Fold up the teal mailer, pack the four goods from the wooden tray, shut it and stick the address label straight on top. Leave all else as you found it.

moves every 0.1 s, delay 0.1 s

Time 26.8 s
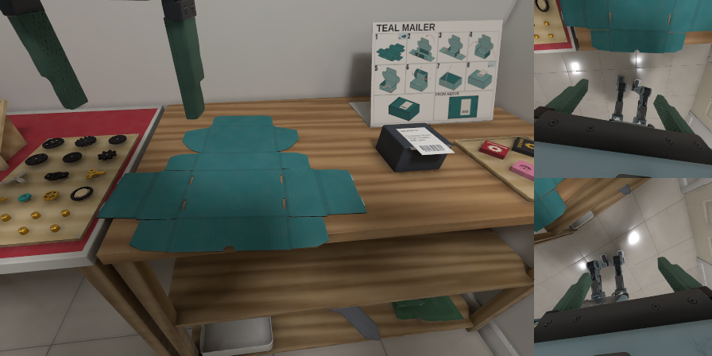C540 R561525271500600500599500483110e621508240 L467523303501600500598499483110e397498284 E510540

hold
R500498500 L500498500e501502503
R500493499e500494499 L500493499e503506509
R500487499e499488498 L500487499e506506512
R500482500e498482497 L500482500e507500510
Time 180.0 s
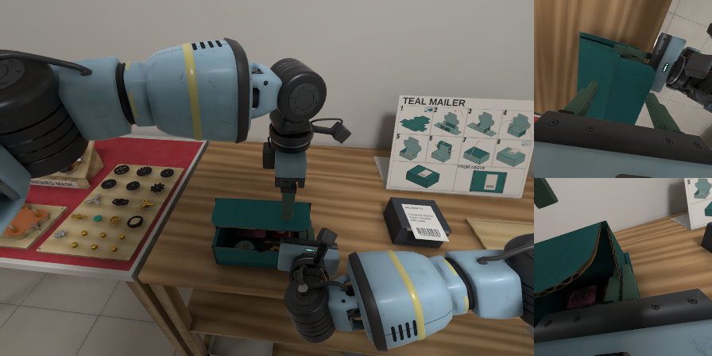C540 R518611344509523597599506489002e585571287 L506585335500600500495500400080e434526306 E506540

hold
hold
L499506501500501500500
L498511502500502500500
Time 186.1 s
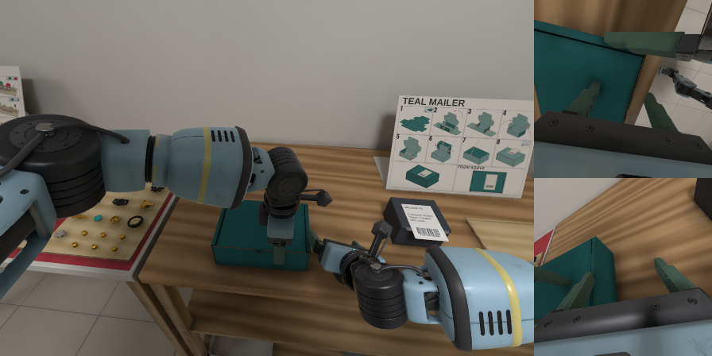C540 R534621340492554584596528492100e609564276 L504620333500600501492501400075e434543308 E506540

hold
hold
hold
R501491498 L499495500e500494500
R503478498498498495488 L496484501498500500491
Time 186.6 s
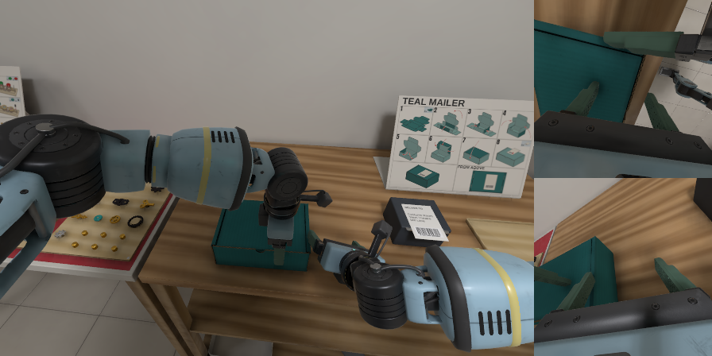C540 R534621340492554584596528491100e609564276 L504620333500600502492502400077e434543308 E506540

R507473501499493485500 L485477506500498500500
R510482500499487474487e500467506 L471479509501497500488
R513487499499484469500e498464506 L457483514502496499500
R515487500499484468489e497466504 L450485517502495499488
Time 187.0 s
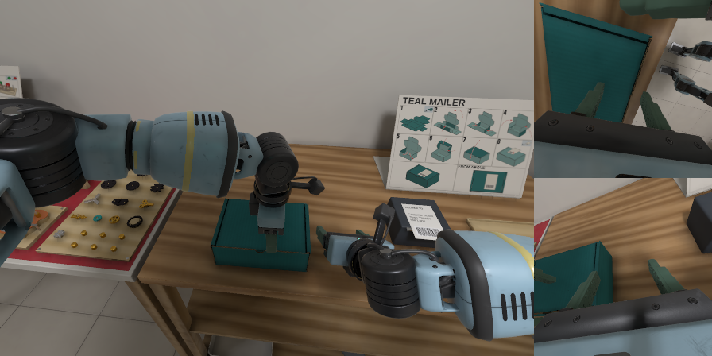C540 R537612339495556582600508501077e610554277 L497612334500600502494502400056e427538307 E506540

R517488500498485468500e498468502 L447486518503495500500
R519489498498485468491e499470500 L447487518503495500488
R526490497498484469500e508477492 L448486518502495500500
R535491495498484469494e521490481 L447485518502495500488
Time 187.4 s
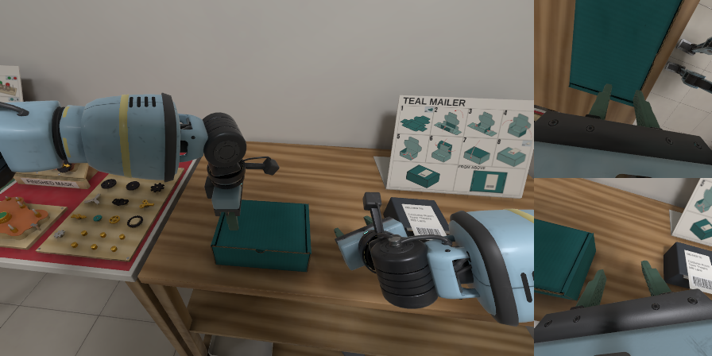C540 R544607338503558581589462524057e610540278 L475606342501600506501506400032e408533303 E506540

R547495492497483469500e534501468 L447486518503495500500
R557497489497483469494e543507455 L451487516503495500500
R562499487501483470500e545517444 L469493510
R562498488506483471495e541522437 L490497504501499500500
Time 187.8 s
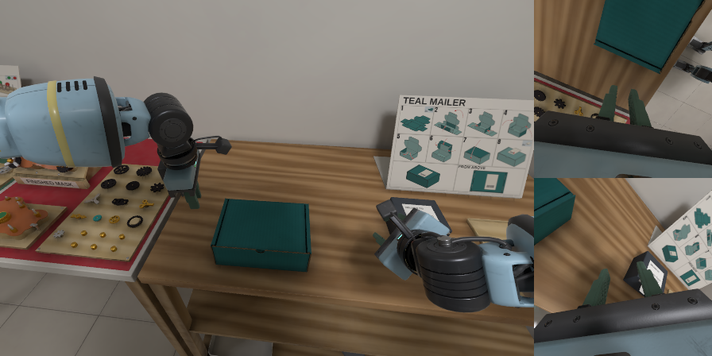C540 R563604335509558581555429544045e623538265 L453600349501600510509510401020e393531296 E506540

R559502489509483471500e534524435 L500501500
R551505490511484473500e524522441
R533520492507490483500e512519465 L500501500
R516531496
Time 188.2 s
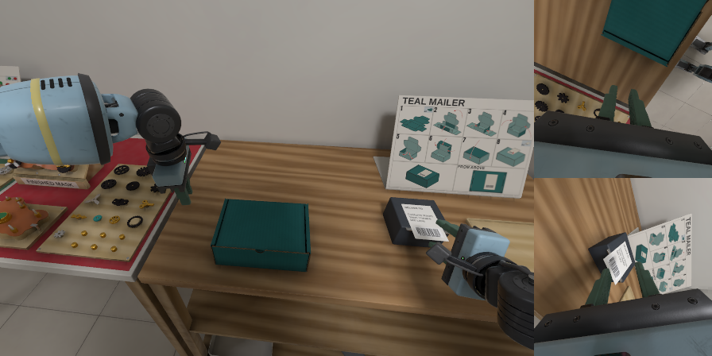C540 R587605331510543590510410542040e637548239 L450599350501599511510511401020e391531295 E506540

R505523500
hold
hold
R500500499500500500500
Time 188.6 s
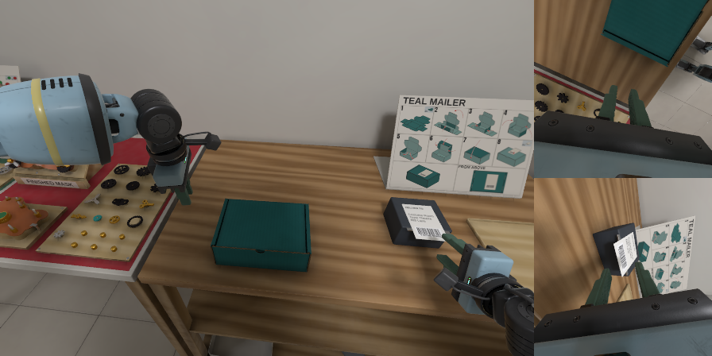C540 R592613330509541591504409541040e638552236 L451599350501599511510510401020e392531295 E506540

hold
hold
hold
hold
R503507515500501500500
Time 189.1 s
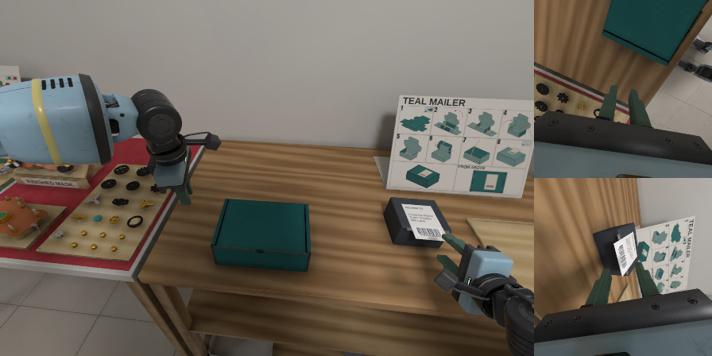C540 R592613330509541591504409541040e638552236 L451599350501599511510510401020e392531295 E506540

R505514528
R504515528
R503511519
R502505510
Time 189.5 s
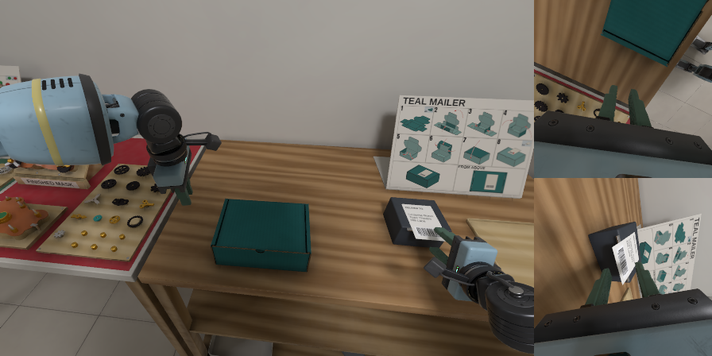C540 R593618338510541591504409541040e636554243 L451600350501599510510510401020e392531295 E506540

hold
hold
R500500500500500500460
R500500500
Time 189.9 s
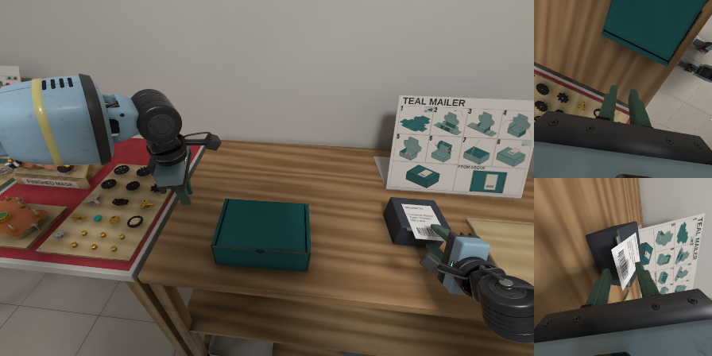C540 R594619341510541591504409540040e635555245 L451599350501599511510510401020e392531295 E506540

hold
hold
hold
hold
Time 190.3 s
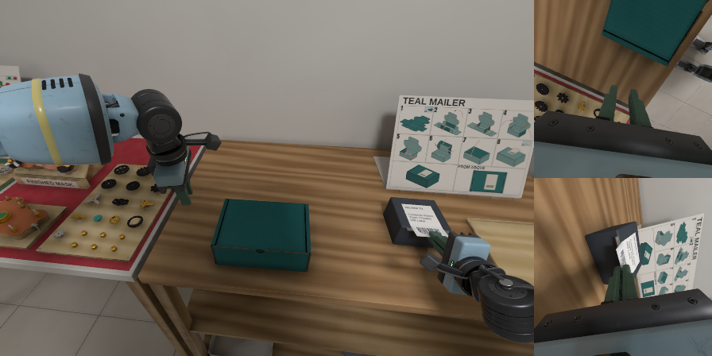C540 R594618342510539591505408539000e635554245 L451599350501599511510511401020e392531296 E506540

hold
hold
hold
R500498499
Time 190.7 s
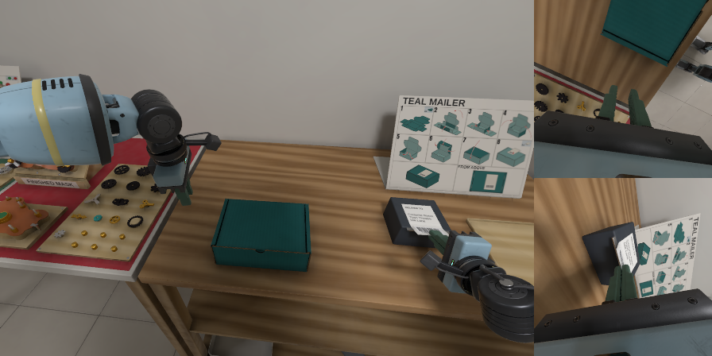C540 R594618342510539592505408539000e635555245 L451600350501599511510510401020e392531296 E506540

R500490499
R500482500e503488496
R500478500e502487497
R500473503
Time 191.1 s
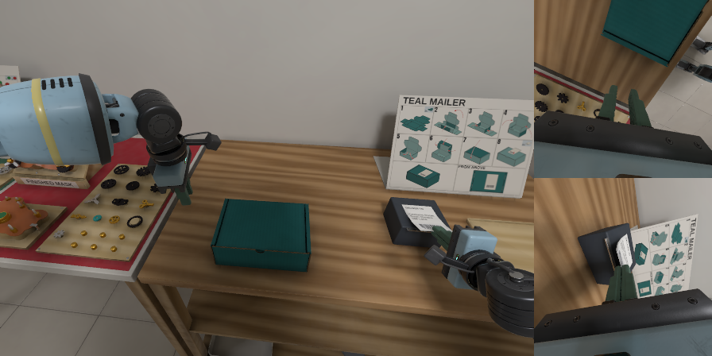C540 R594612341510540591504409540000e635552244 L451599350501599511510510401020e392531295 E506540

R500470504
R500466504
R499463502
R492464501
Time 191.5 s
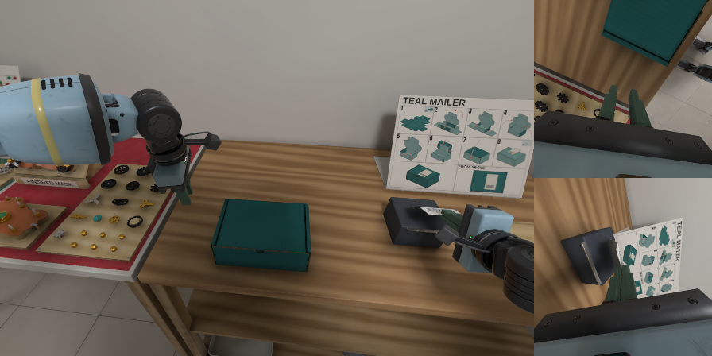C540 R594599343510541591504409540000e637547241 L451599350501599511510510401020e392531295 E506540

R482469500e497487507
R463482500501500500500e490489525
R447493501
R439500501502500500500
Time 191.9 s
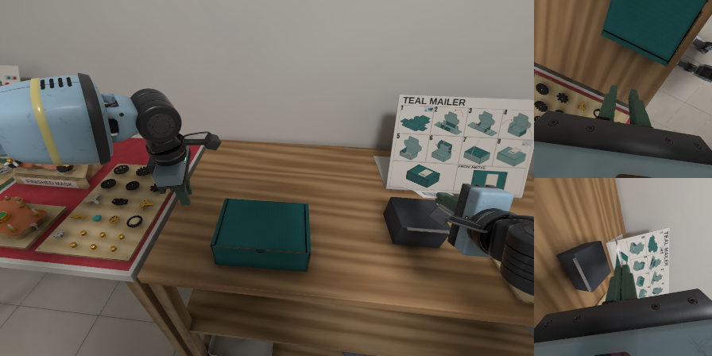C540 R582588342510540591504408540000e636541244 L451599350501599511510510401020e391531295 E506540

R438503501
R437504501501499500500e462504552
R437502501502499500500e457503550
R437502501e453505547
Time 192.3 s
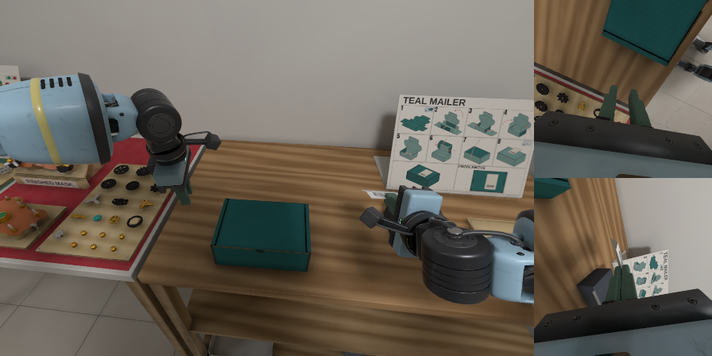C540 R556589342509538592503408538000e623543265 L451599350501599511510511401020e392531295 E506540

R437504500501499500500e448508543
R438503501e447509537
R437502501501499500500e444510532
R438503500e442511527
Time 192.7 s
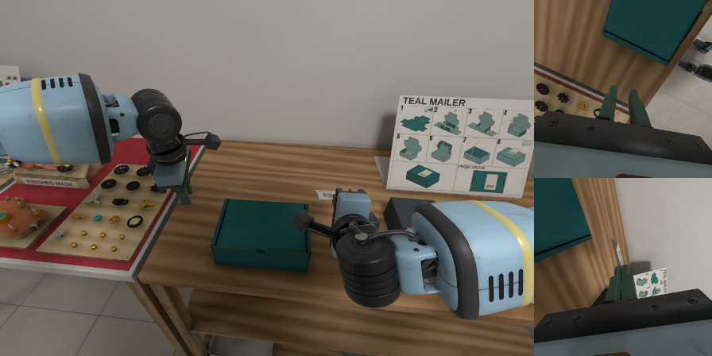C540 R529590342508537593503407536000e601546284 L451599350501599511510510401020e392531295 E506540

R438503500502500500500e441511522
R441505500502499500500e443512516
R448508500e450512510
R467515500
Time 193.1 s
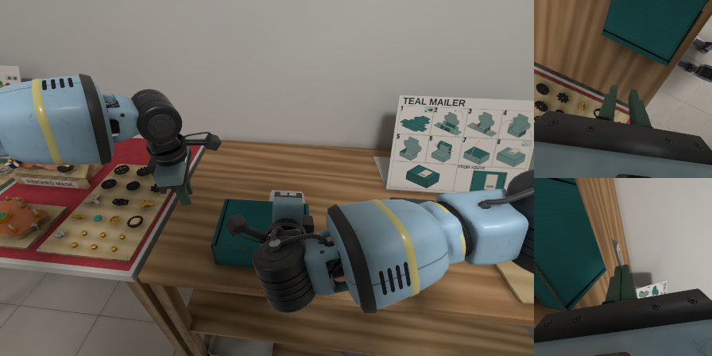C540 R503592342508534594503406534000e576550293 L451600350501599511510510401020e392531295 E506540

R486519500
R498514500
hold
hold
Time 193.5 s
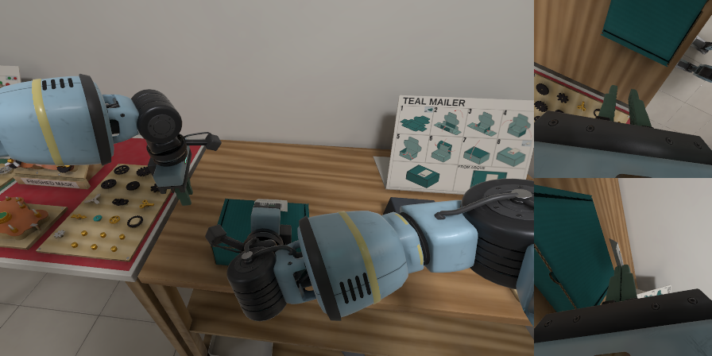C540 R497598342508534594503406534000e567556294 L451600350501599511510510401020e392531295 E506540

hold
R499511503
R499520505
R499523503
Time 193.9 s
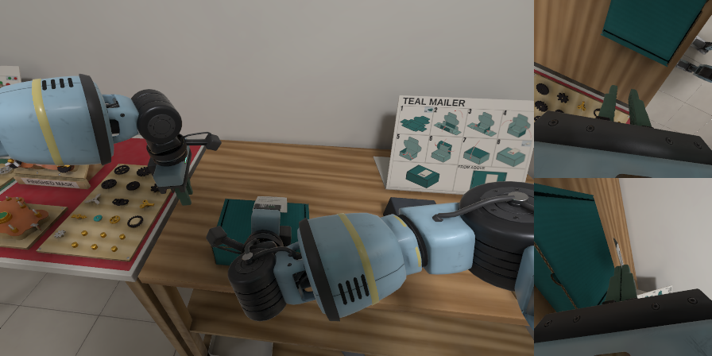C540 R497601343507535594503406534000e567557294 L451600350501599511510510401020e392531296 E506540

R499518499 L504501500500500500494
R499517495e495507499 L526505500498503499500
R500515494 L551511500497505498495
R500515494 L564514500496507498500
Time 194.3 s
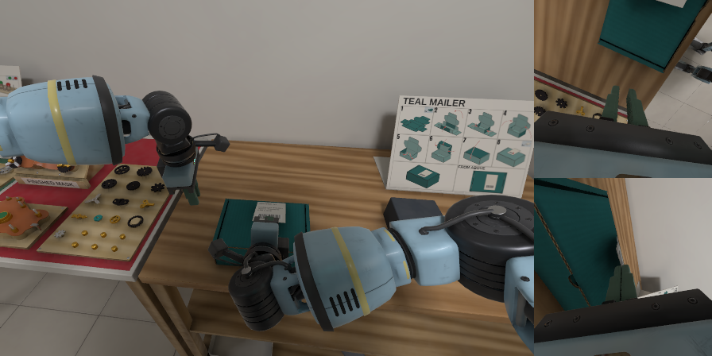C540 R497609342507534594503406534000e565562294 L458601351502600509507509401009e395532297 E506540

R500514494 L565514500496507498500e553510520
R500509495 L564513500496507498500e555510516
L562514500497506498491e556513512
L552516499498505498500e547515507
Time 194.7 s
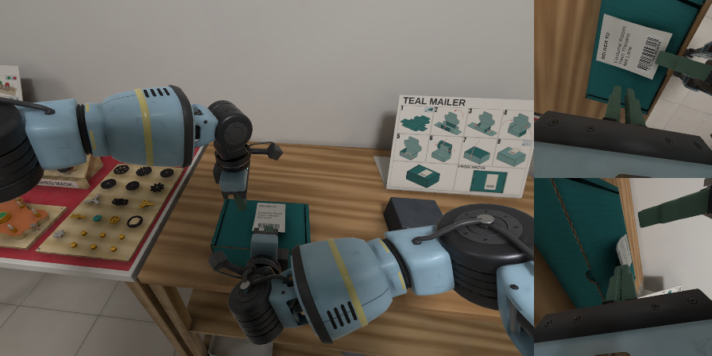C540 R496613340507534594503406534000e564565293 L489608350506600501496502400000e423538307 E506540

L538518499498504499500
L520523498
L506525497500501499500
L500522498
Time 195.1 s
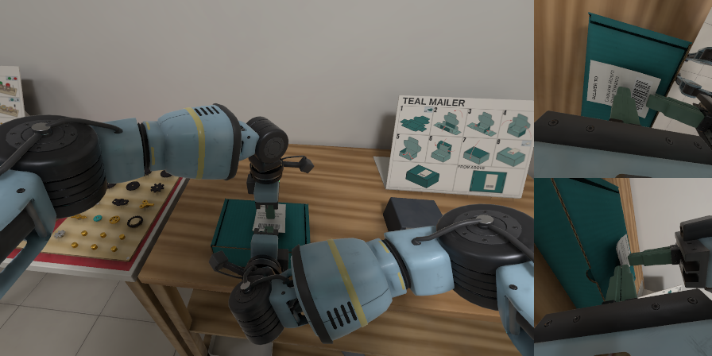C540 R496614340507534594503406534000e564565293 L499616350506600499493499400000e433543308 E506540

R499499500501500500512 L499517500
L499514501
R499498499501500500500
hold
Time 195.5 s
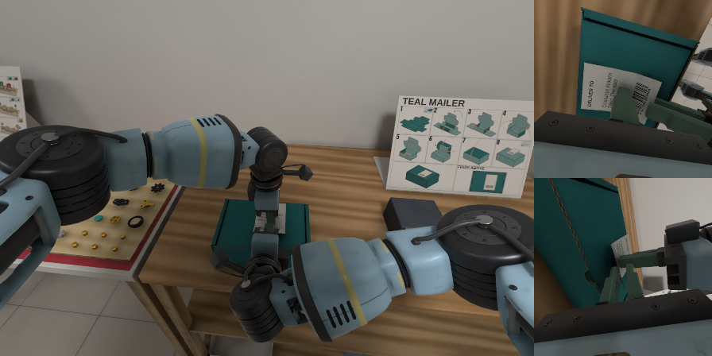C540 R497614341507534594503406534012e564565293 L499619350507600499492500400000e433546308 E506540

L499510501
hold
hold
hold
hold
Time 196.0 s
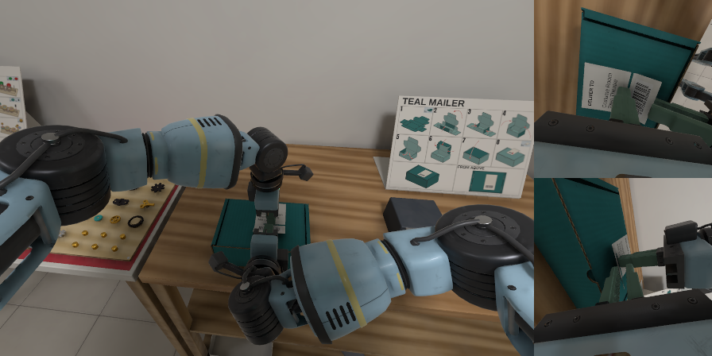C540 R496614340507534594503406534012e564565293 L500619350507600500492500400000e433547308 E506540

R501500502
R501501503
hold
hold
hold
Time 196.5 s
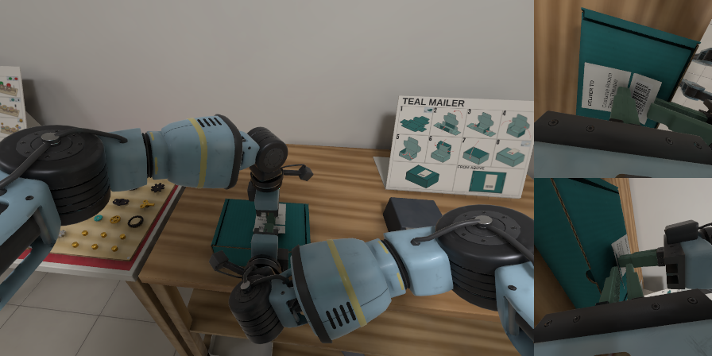C540 R497614341508534594503406534012e564565293 L500619350507600500492500400000e433546308 E506540

R501498492500500500506
R504494482500500500513
R517490477
R533487480500500500513e531488499 L499509501
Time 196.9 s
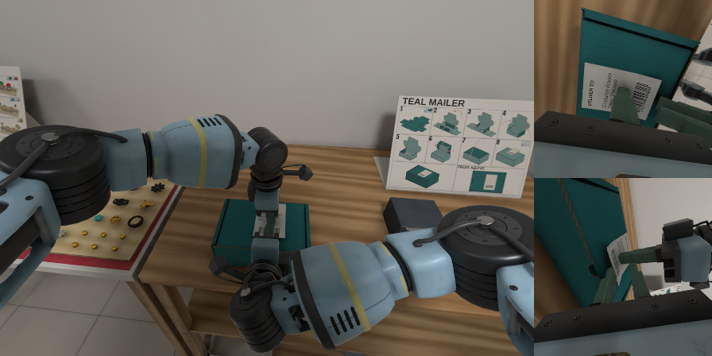C540 R498612335507534594503406534025e567565293 L500619350507600500492500400000e433547308 E506540

R547486490e543481497 L499503501
R552485501498501501520e551478492 L499497501
R548487507490503504500e553478487 L499496501
R541489507481506508527e549477484 L499496500500500500521
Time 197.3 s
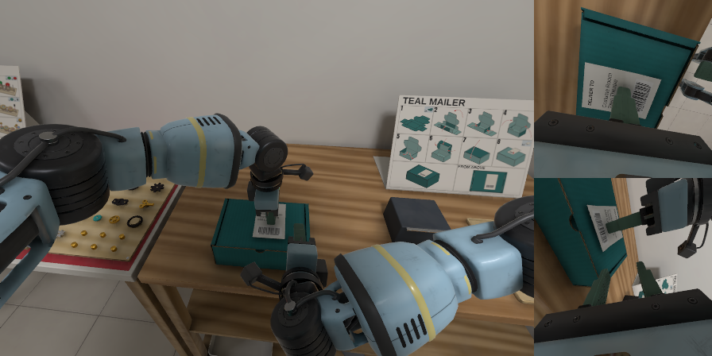C540 R515606331507535593503406535052e582558291 L499619349507600499492500400000e433546308 E506540

R538492507475507511500e545477481 L499498499
R536491509473507512528 L500498500500500500537
R536490510473508512500 L500499500
R534490508474507512500 L500500500500500500529
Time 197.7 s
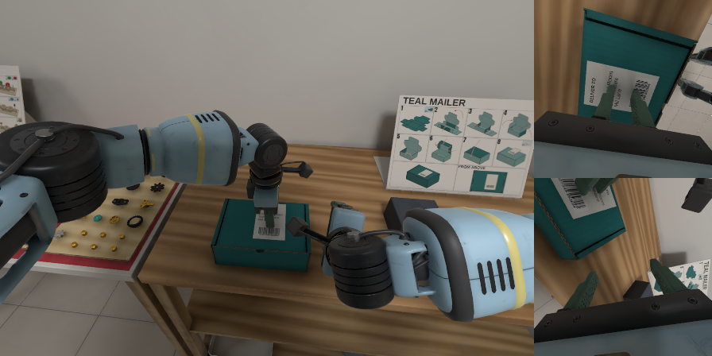C540 R533601335508568573522428566099e605546281 L499617349507600499492500400042e432545308 E506540

R521494504483504508500
L500500500
hold
hold
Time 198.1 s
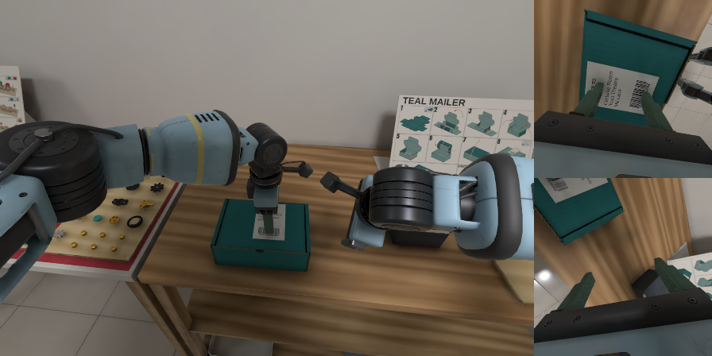C540 R541599337504582557532445577100e610544278 L499617349507600499492500400064e432545308 E506540

L500504500
L500508500
L500511500e502503500
L500510500e502502500
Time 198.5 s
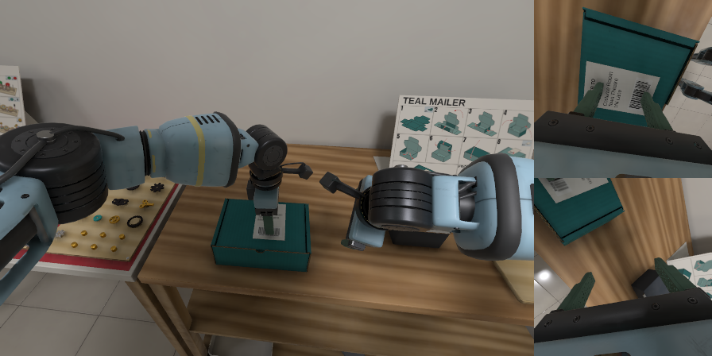C540 R541599337504582557532444577100e610544278 L499619349507600499492500400064e433546308 E506540

L500510500
L500510500
hold
hold
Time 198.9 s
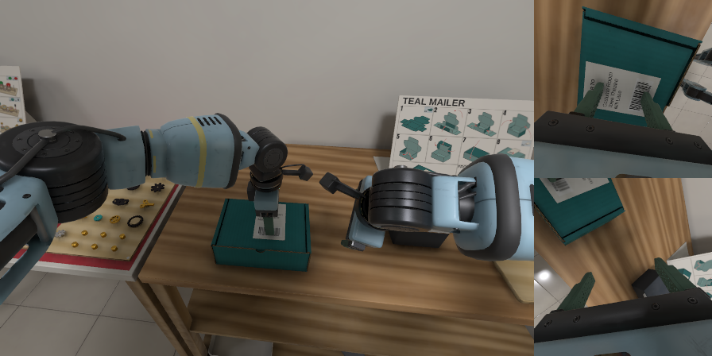C540 R541599337505582557532444577100e610544278 L499619350507600501492502400063e433545308 E506540

L500497499
L500482498
R500499501 L498465495
L492458491500499499509e484473498
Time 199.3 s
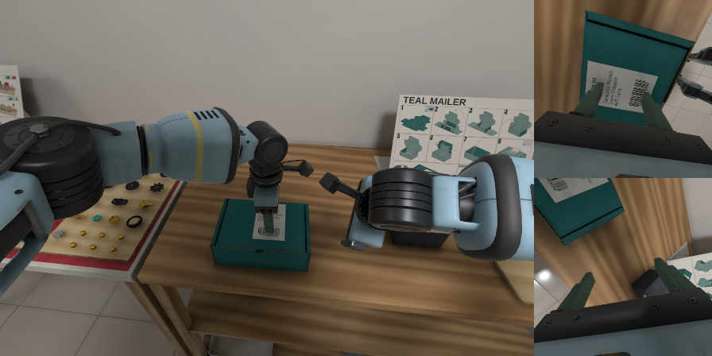C540 R541599337505582557532445577100e610544277 L499614348507600500492500400064e432544307 E506540

L474466489503496500500
L456478489506494500513
L443488489507492500500
L438491490508491500509e440485481
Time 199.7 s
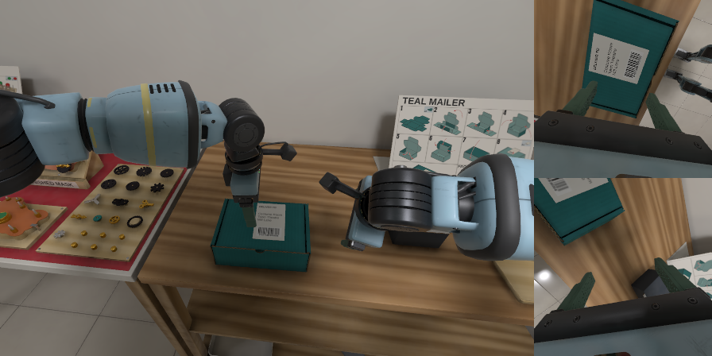C540 R541599337504582557532444577100e610544278 L486602344507600507499507400082e418534306 E506540

L437493490508491501500e442487476
L438493490508491501509e444492472
L438493490508491501500e446496468
L442494490507491500500e452501467
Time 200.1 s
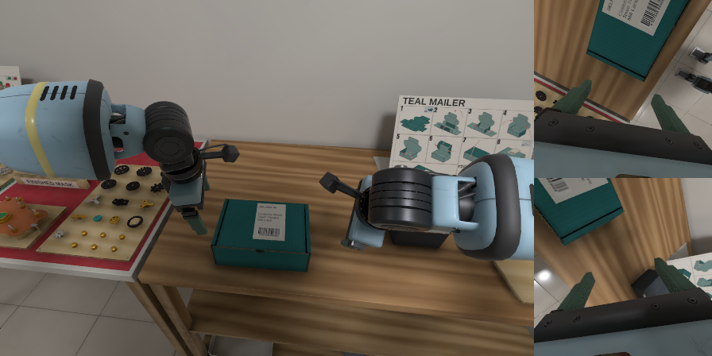C540 R541599337504582557532445577100e610544278 L459598340504598520512519403100e392528295 E506540

L463495494505494500500
hold
hold
hold
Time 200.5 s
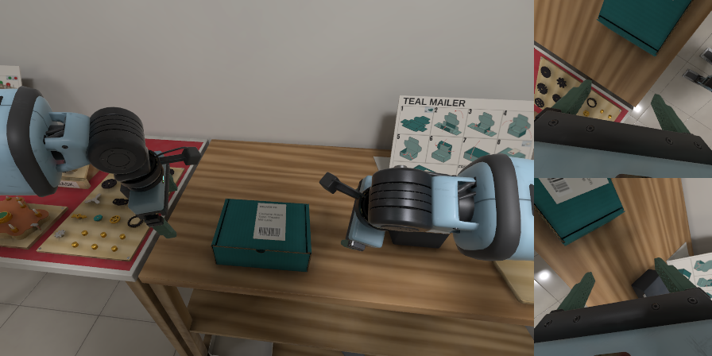C540 R541599337505582557532444577100e610544278 L446597338502596526519525405100e379529286 E506540

L500500500
hold
L499500500
L499500500
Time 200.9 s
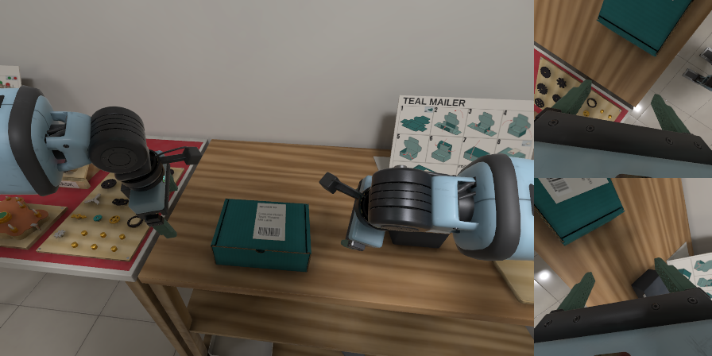C540 R541599337505582557532444577100e610544278 L446597338502597526519525405100e379529286 E506540

hold
hold
hold
hold
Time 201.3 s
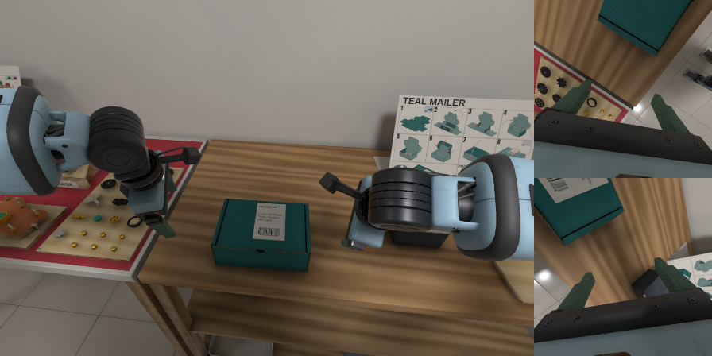C540 R541599337505582557532444577100e610544278 L446597338502597526519525405100e379529286 E506540

hold
hold
hold
hold
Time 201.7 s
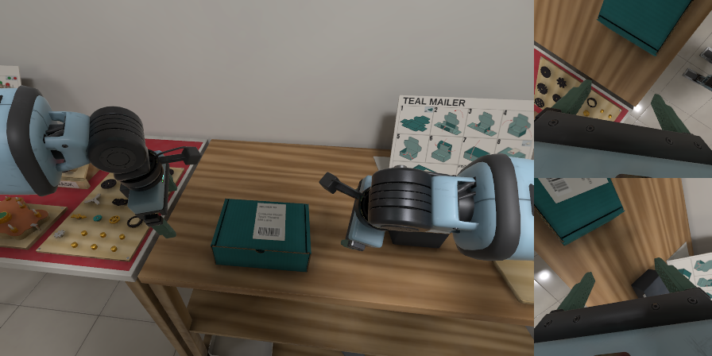C540 R541599337505582557532444577100e610544278 L446597338502597526519525405100e379529285 E506540

done
